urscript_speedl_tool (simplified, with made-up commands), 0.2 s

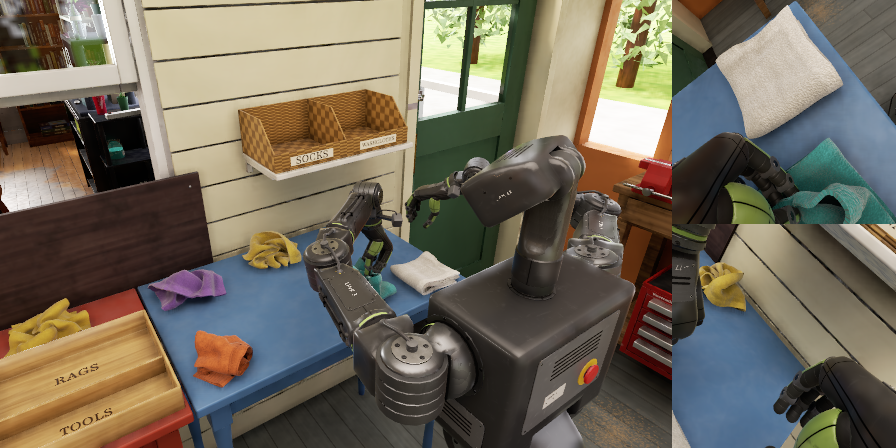R 229 611 1179, -18 98 10, -83 -20 52, 30, tips 15 24 125, 21 69 125, 4 70 125, -13 70 122, -28 72 109. L 79 686 1028, -37 88 -30, -69 -47 -55, 1, tips 15 -39 124, 23 -56 126, 4 -56 125, -13 -49 122, -28 -50 109. Base. Camera 1536, -1 46 89, 100 2 0

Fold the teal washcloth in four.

right: speedl(in_tool([0.000, 0.000, 0.000, 0.00, 0.00, 0.00]), a=5)
right: rq_move(175)
right: set_thumb([0.000, 0.000, 0.000])
right: set_index([0.000, 0.000, 0.000])
right: set_middle([0.000, 0.000, 0.000])
right: set_ring([0.000, 0.000, 0.000])
right: set_little([0.000, 0.000, 0.000])
left: speedl(in_tool([-0.001, -0.012, 0.005, 0.00, 0.00, 0.00]), a=5)
left: rq_move(255)
left: set_thumb([0.000, 0.000, 0.000])
left: set_index([0.000, 0.000, 0.000])
left: set_middle([0.000, 0.000, 0.000])
left: set_ring([0.000, 0.000, 0.000])
left: set_little([0.000, 0.000, 0.000])
set_base([0.000, 0.000, 0.00])
